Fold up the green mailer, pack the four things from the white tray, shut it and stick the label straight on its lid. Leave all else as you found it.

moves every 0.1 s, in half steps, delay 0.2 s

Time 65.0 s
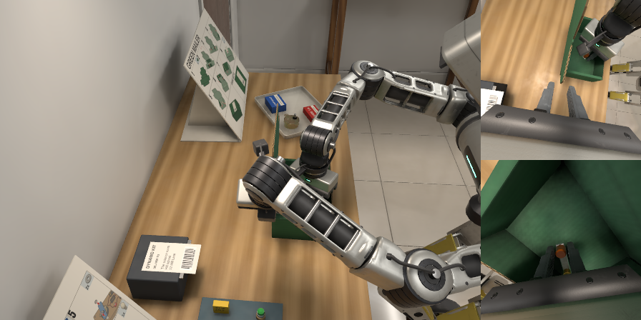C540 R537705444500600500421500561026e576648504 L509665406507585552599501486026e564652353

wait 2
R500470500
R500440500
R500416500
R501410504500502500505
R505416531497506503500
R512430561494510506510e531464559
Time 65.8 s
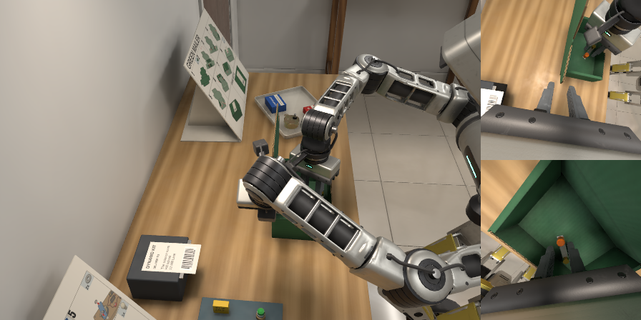C540 R537689444500600500421500561031e578641503 L509665406507585552599501486026e564652353

R515458591491514508500e542478593
R518482608490518510509
R519496618490520510500
R519498618490522510509
R520498616490522510500
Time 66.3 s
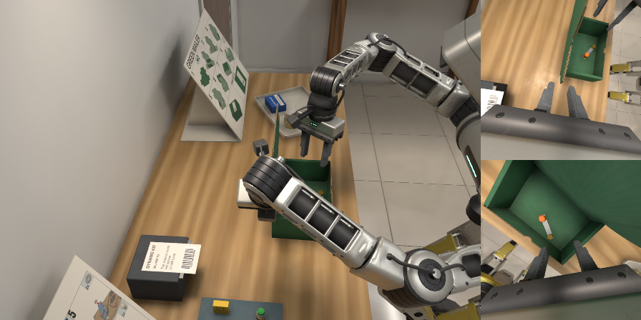C540 R541679468492599493430499571050e590637527 L509665406507585552599501486026e564652353

R519500618490520510509
R519506618491520511500
R519512618494520511508e589532570
R520518616494520511500e591534560
R520522616493520513509e590540550
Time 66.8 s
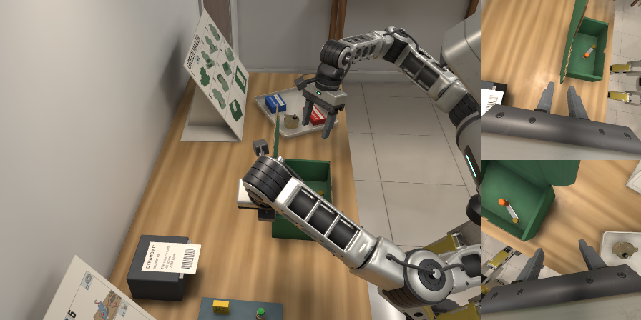C540 R546680499479597487445500584076e612645550 L509665406507585552599501486026e564652353

R520526616493520513500e590544541
R519526618496520513509e586542531
R518524616496520513500e587540524
R518524614494520514505
R516522598494518511500
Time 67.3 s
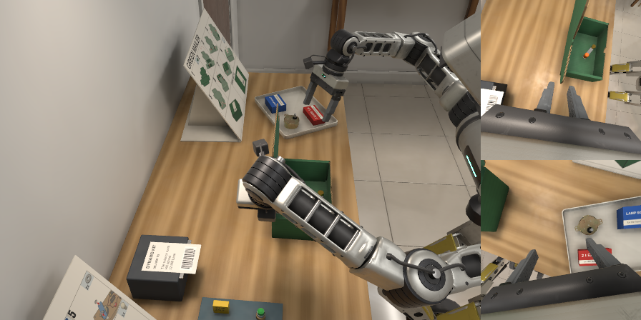C540 R551686527467593486460499591094e631654559 L509665406507585552599501486026e564652353

R514516575497514508500
R506508541
R503502514
hold
hold
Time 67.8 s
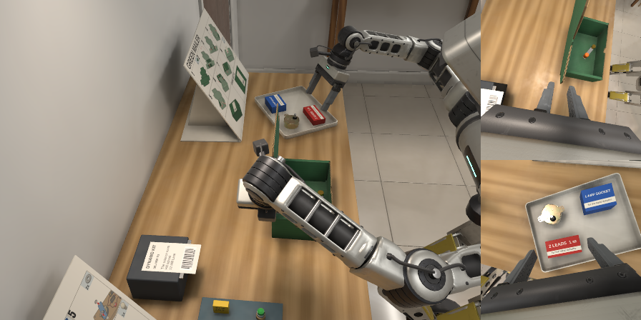C540 R554690546458590487470500596099e646661562 L509665406507585552599501486026e564652353

hold
hold
R500522500
R499542501500502500500
R499554501
R500554500499500501497
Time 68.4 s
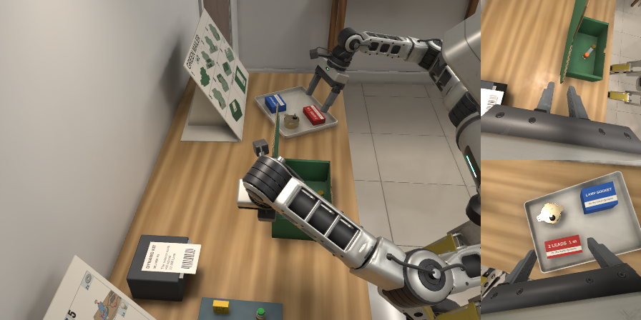C540 R554694546458590488471500596099e647662562 L509665406507585552599501486026e564652353

R500546500
R500532500500500500500
R500516500500500500497
hold
R500500500500500500497
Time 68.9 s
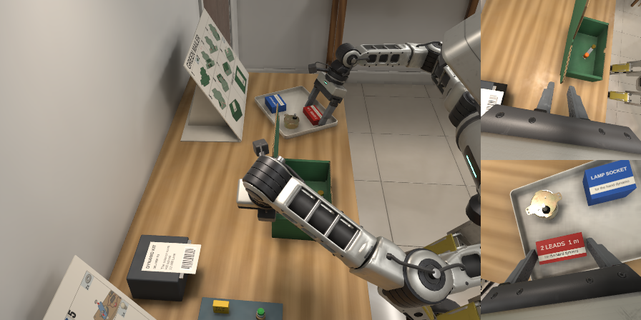C540 R554704546458590487471500596093e648663562 L509665406507585552599501486026e564652353

R500500500
R500500500500500500497
hold
R500500500500500500497
hold
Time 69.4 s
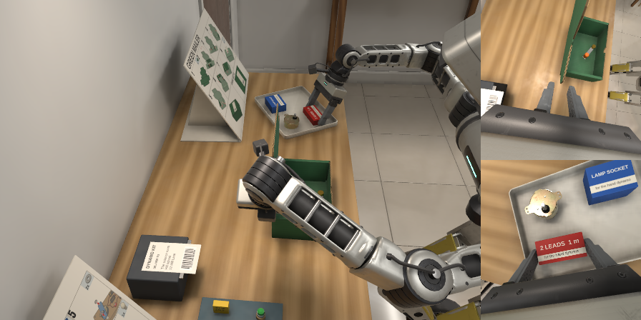C540 R554705546458590487471500596087e648663562 L509665406507585552599501486026e564652353

R500500500500500500497
R500494500
R500468500
R497436497
R493408481500502500500
R489400460500504500500
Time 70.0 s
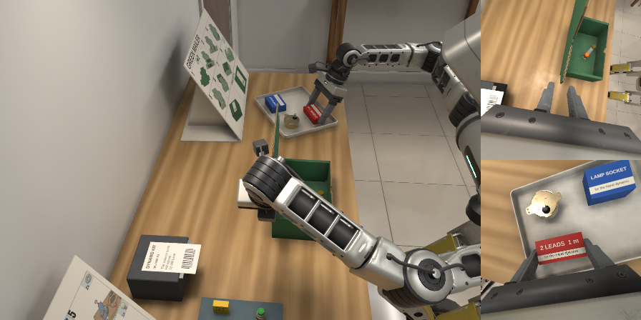C540 R554700546458590487471500596083e647662562 L509665406507585552599501486026e564652353

R480426425500508500500e449466493
R470462393501514499500
R464482379501516499500
R466486378500514500500
R466486378499514501500
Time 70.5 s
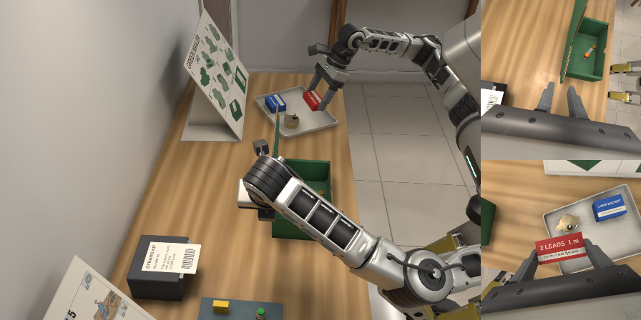C540 R549682528457590491479500598083e633654560 L509665406507585552599501486026e564652353

R466486378499514501500e410454459
R464490376499514499500e408452447
R466490378500516500500e408454436
R466496378499516501500e410460426
R466500378499514501500e414464416
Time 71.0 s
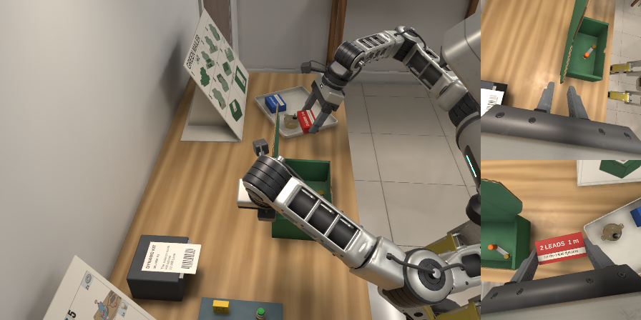C540 R539679496457590496491500600083e609643547 L509665406507585552599501486026e564652353

R464504376500514500500
R464504376500514500500
R466502375499514501500
R468506381499514501500
R474526403499512501500
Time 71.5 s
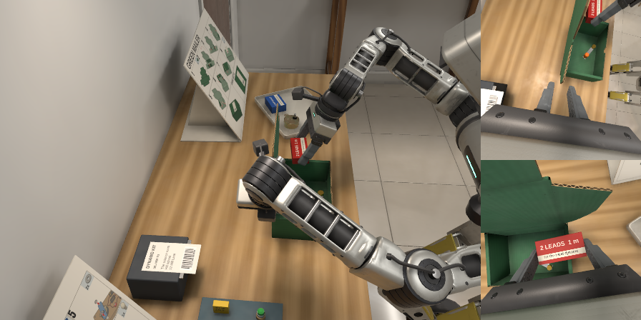C540 R531679466457590502504499600083e591636527 L509665406507585552599501486026e564652353

R480550433500508500500
R489574466
R496586490
R500578500e490528501
R501562501499500501500
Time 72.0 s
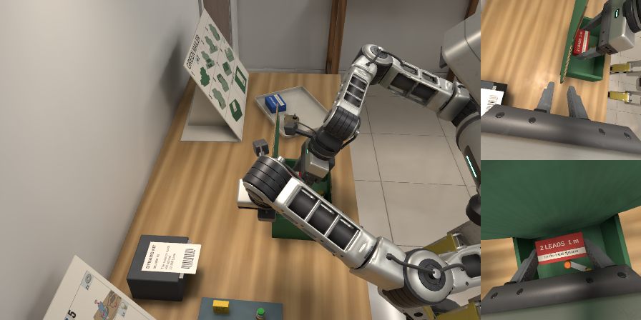C540 R525691444457590506513499599083e579641506 L509665406507585552599501486026e564652353

R501544499
R499528501500500500509
R500512500
hold
hold
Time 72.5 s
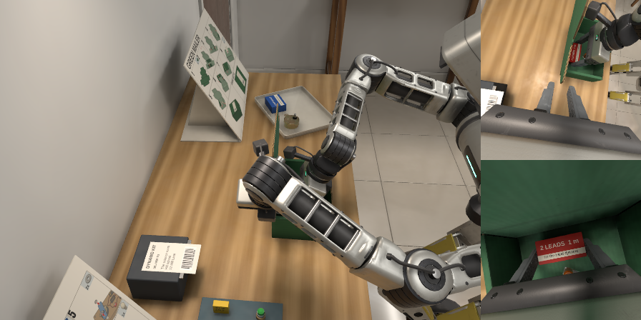C540 R525704444457590506513500599092e578645506 L509665406507585552599501486026e564652353

hold
hold
R499472501
R499442501
R500418500
R500412506
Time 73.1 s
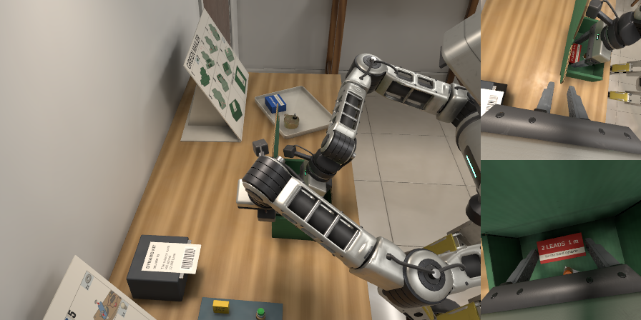C540 R525699444457590506513500599092e578642506 L509665406507585552599501486026e564652353

R501418533500496500500
R502432565500494497500
R502458595499490496500
R503482613499488496500
R505496623500488497500
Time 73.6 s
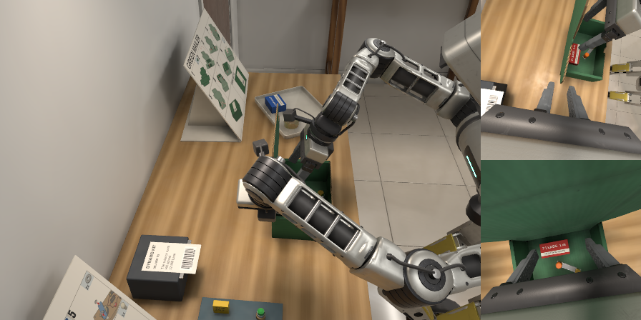C540 R525680456458591504509500600092e585636516 L509665406507585552599501486026e564652353

R505498623501488496497
R503500622500488494500e555518577
R503500622500488494500e557518568
R502504623501488496500e555524560
R499510623501488496500e550528552
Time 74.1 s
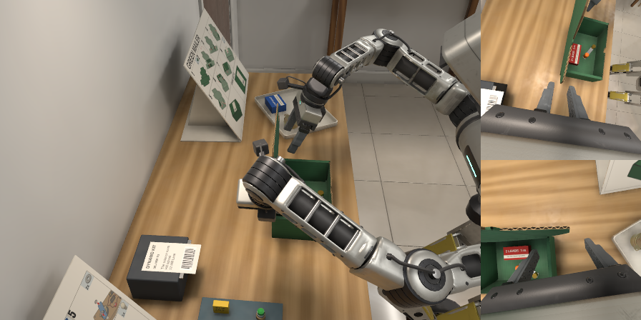C540 R526679489461592498497501600089e599641539 L509665406507585552599501486026e564652353

R496516623501488496500e544526543
R495518622501488496500
R495520622501488496500
R495520622501488496497
R495520622501488496500
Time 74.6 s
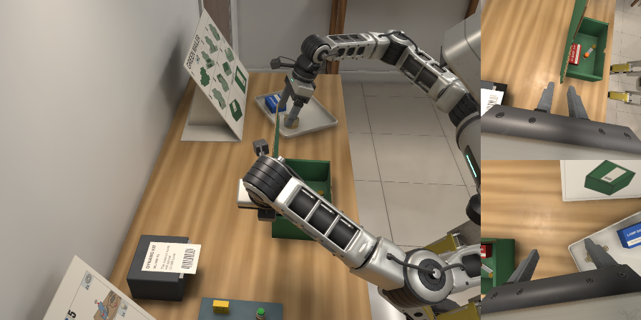C540 R525683522465594495486500599089e610648550 L509665406507585552599501486026e564652353

R493520620501488496500
R492520621500486497500
R495520619501486499500
R495516602503490497500
R497512578503492497500
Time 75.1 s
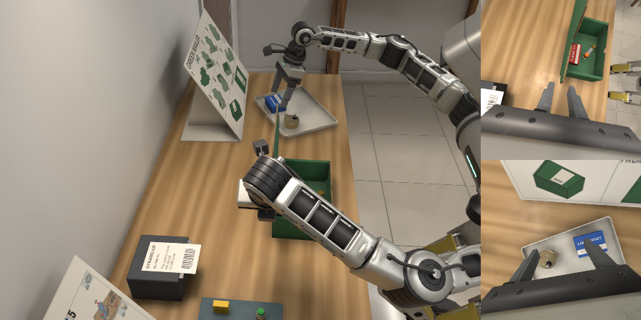C540 R524688554469595491475501597086e611653552 L509665406507585552599501486026e564652353

R498506541
R500502514
hold
hold
hold
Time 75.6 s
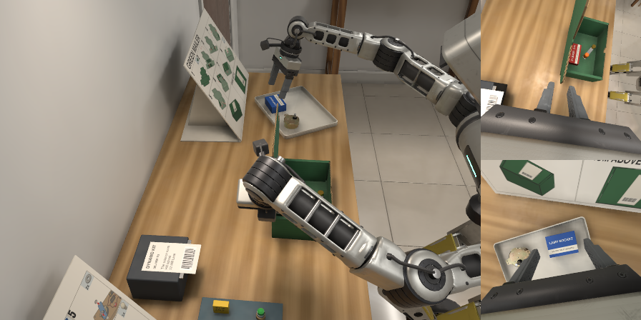C540 R524690564471595491471500596086e608653550 L509665406507585552599501486026e564652353

hold
R500520500
R500542500
R500556500
R500554500500500500497
R500544500
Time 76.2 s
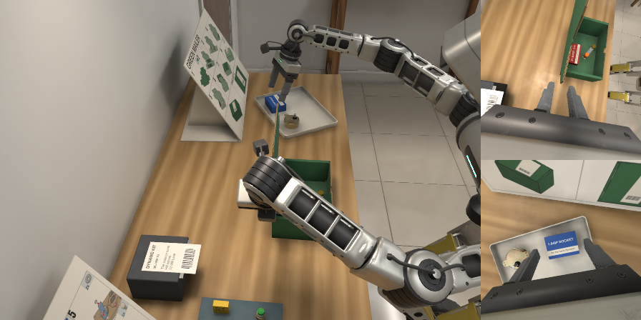C540 R524696564471595491471500596086e609656551 L509665406507585552599501486026e564652353

R500532500
R500518500500500500497
R500506500
R500500500500500500497
hold
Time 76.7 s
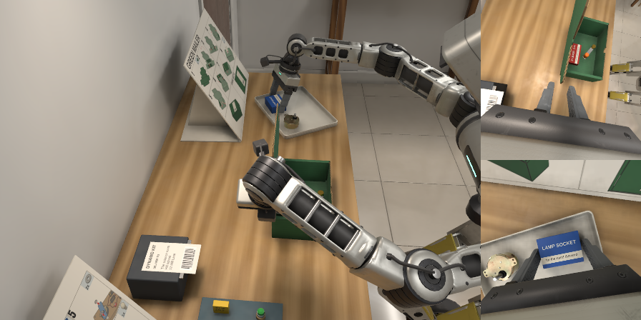C540 R524705564471595491471500596080e610659552 L509665406507585552599501486026e564652353

R500500500500500500497
hold
R500500500500500500497
hold
R500500500500500500497
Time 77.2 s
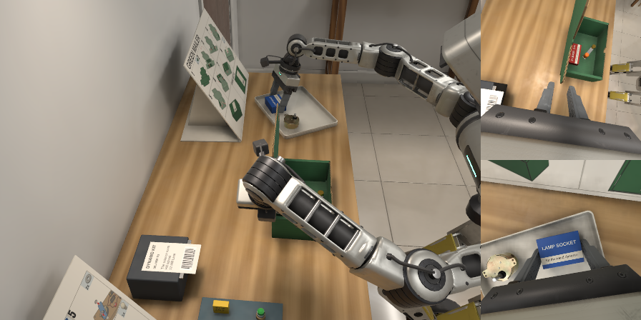C540 R524705564471595491471500596071e610659552 L509665406507585552599501486026e564652353

hold
R500494500
R500468500e499478496
R500436497e499468493
R503408483500496500500
R508402462500490500500
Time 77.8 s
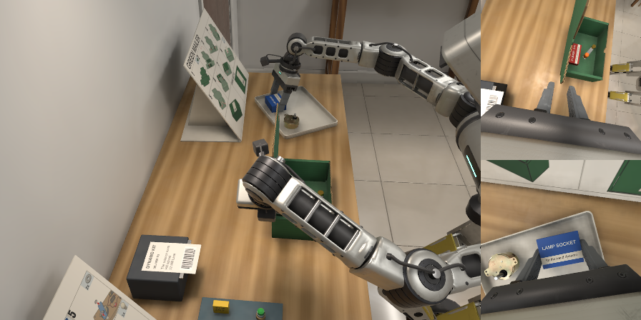C540 R524700564471595491471500596069e609655551 L509665407507585552599501486026e564652353

R517428425500476500500
R523462392500464500500
R526484377500460500500
R528488373499460499500
R529490375499460499500
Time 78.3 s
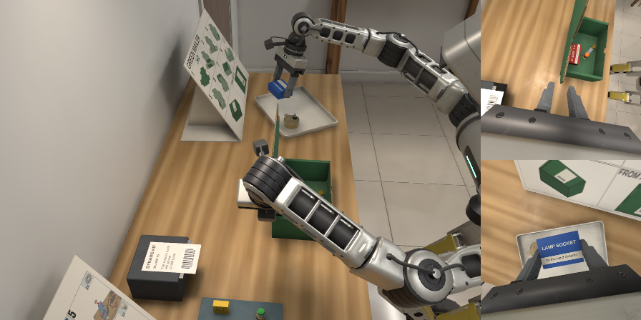C540 R528683546473595486453500588069e612650552 L509665406507585552599501486026e564652353

R528490373499460499500e494490494
R528490373497460500500
R528490373499460501500
R525492373500460500500
R519494373499460499500
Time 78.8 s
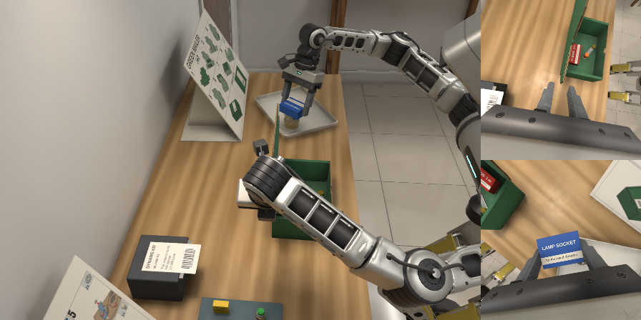C540 R534680516479595478427500568069e611649551 L509665406507585552599501486026e564652353

R507496374499458499500
R494500375500458500500e437484444
R484504374500458500500e431486431
R481510379499460499500e434492425
R478530408497470500500
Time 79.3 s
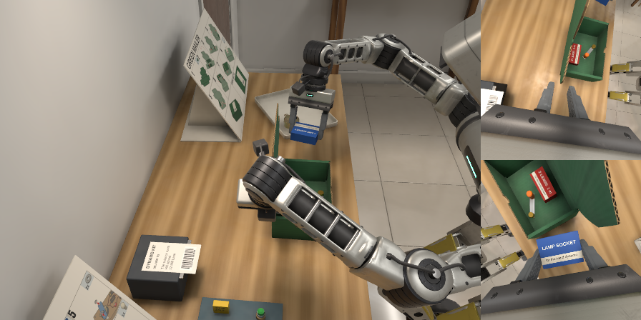C540 R537679480490595471406500533069e595645537 L509665406507585552599501486026e564652353

R480550442499480501500
R488572473
R495584491
R499580501
R500564503500500500500
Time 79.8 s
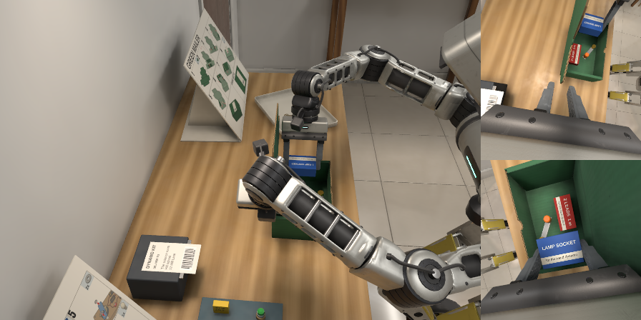C540 R533691461496595469401500513069e586651528 L509665406507585552599501486026e564652353

R501544501
R501526499500500500509
R500512500
hold
hold
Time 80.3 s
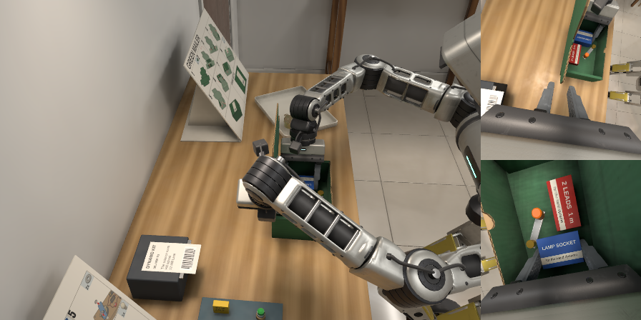C540 R533704462496595469401500513075e586656529 L509665406507585552599501486026e564652353

hold
hold
R500472500
R500442500
R500418500
R503412503500498500500
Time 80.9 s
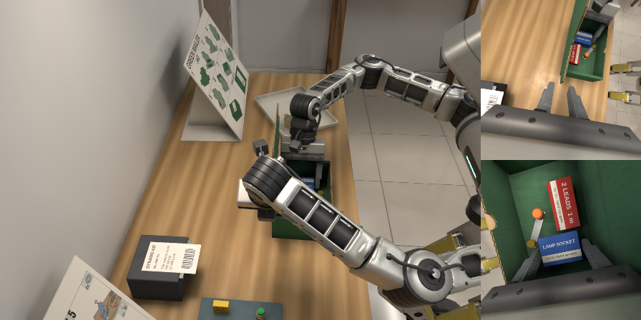C540 R533701462496595469401500513078e586655529 L509665406507585552599501486026e564652353

R509418521503492500500
R520432544506484500497e520466515
R524458577508474500500e529478530
R525482601513462502497
R522496615514458500500
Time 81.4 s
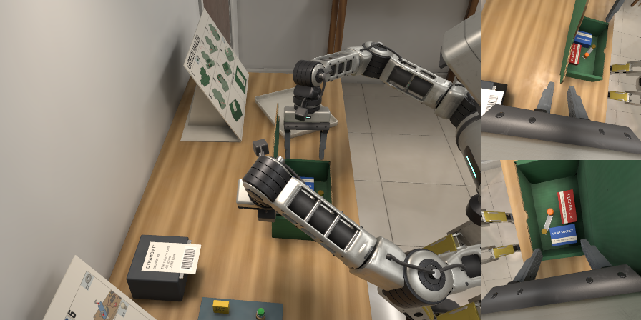C540 R536680471499596473400499502075e590645531 L509665406507585552599501486026e564652353

R517500619516456502500
R508510620516458502500
R499518620515458505497
R491526617514458506500
R485528617513460507497e522510523
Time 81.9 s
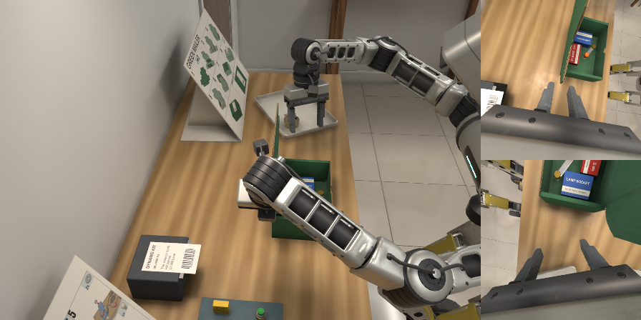C540 R539681502504599486407499464069e598648541 L509665406507585552599501486026e564652353

R482530617513460507500e522508520
R484528613513460507500e519508517
R487526596511466506500
R489520575507474504500
R492510541506484503500
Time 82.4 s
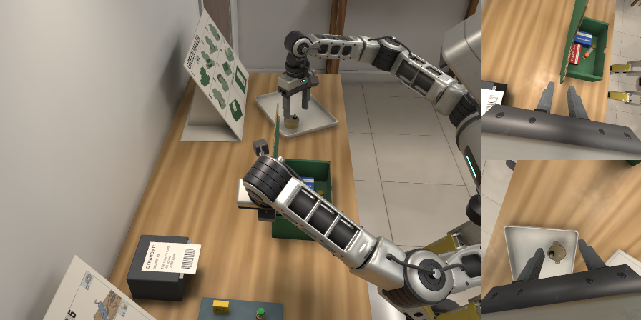C540 R536688532501600498425500434066e604651546 L509665406507585552599501486026e564652353

R497502514
hold
hold
hold
hold
R499522499500496500500
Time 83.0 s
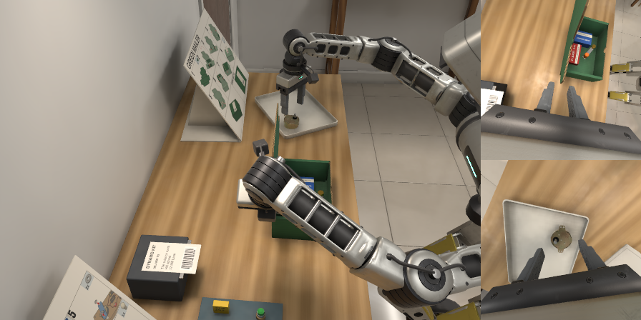C540 R535690537500600500430500429066e604651547 L509665406507585552599501486026e564652353

R499544499500492500500
R500556500
R501552499
R501544499
R500532500
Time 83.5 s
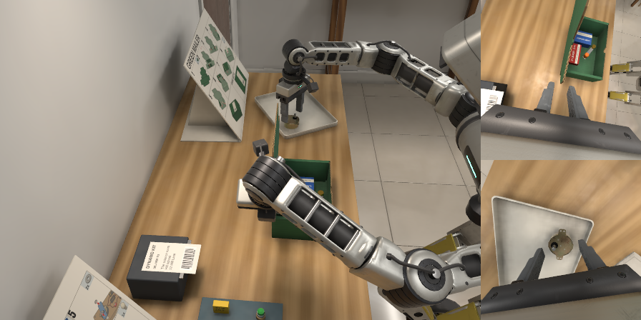C540 R535700537500600500432500426066e605655548 L509665406507585552599501486026e564652353

R500518500499498501500
hold
R500500500
R500498500500500500496
hold
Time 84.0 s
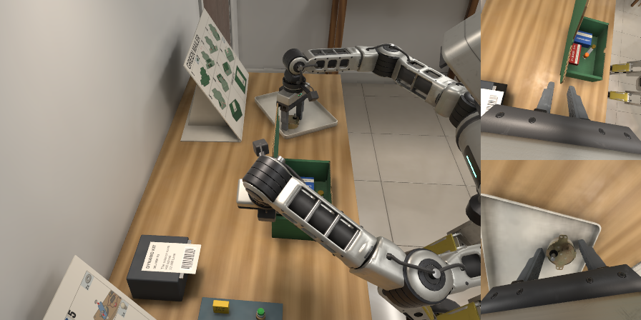C540 R535704537500600500433500426066e606657549 L509665406507585552599501486026e564652353

R500500500500500500496
hold
R500500500500500500496
hold
R500500500500500500496
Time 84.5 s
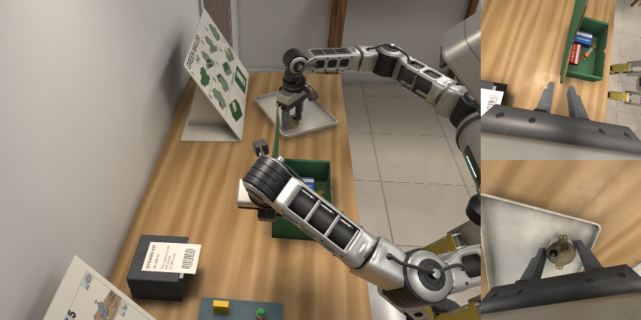C540 R535704537500600500433500426054e606657549 L509665406507585552599501486026e564652353

hold
R500500500500500500496
hold
R500500500500500500496
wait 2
R500468500
R500436497
R500406483
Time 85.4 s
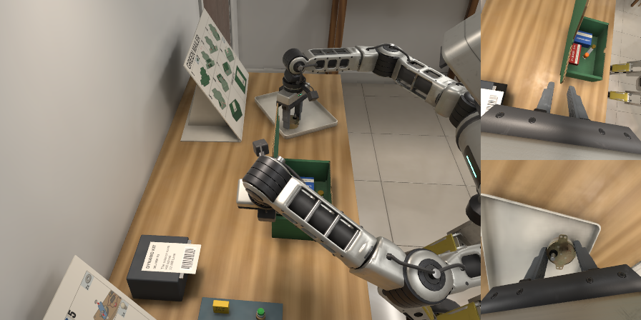C540 R535704537500600500433500426050e605657549 L509665406507585552599501486026e564652353

R504398463
R510422427501498499500
R515456394501496499500e483472480
R517478379500494500500
R515482377
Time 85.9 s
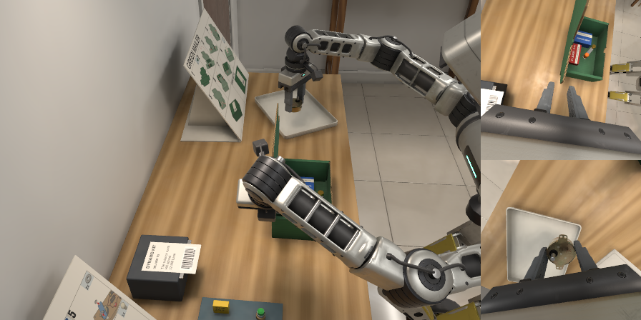C540 R536683526500600500434500425050e602648544 L509665406507585552599501486026e564652353

R514484376499496499500e472468463
R512486374499496499500e466464453
R507490374500494500500e461472445
R501498374e456480437
R495502374499496499500
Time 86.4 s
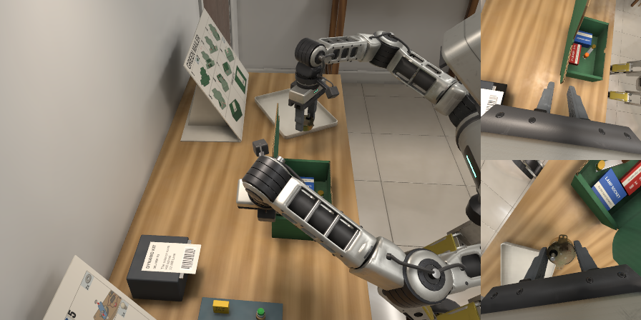C540 R540678493500600500437500422050e594641534 L509665406507585552599501486026e564652353

R495502374497494500500
R494502375499494501500
R494502375499496501500
R493504374500496500500
R494508378500494500500
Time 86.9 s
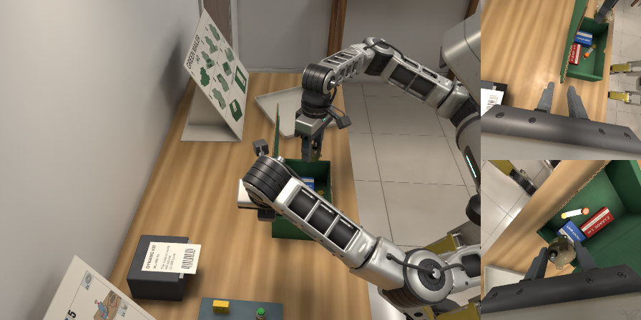C540 R539679462500600500440500420050e584638517 L509665406507585552599501486026e564652353

R496526401
R497548433499498501500
R496572467
R499584490
R500578500
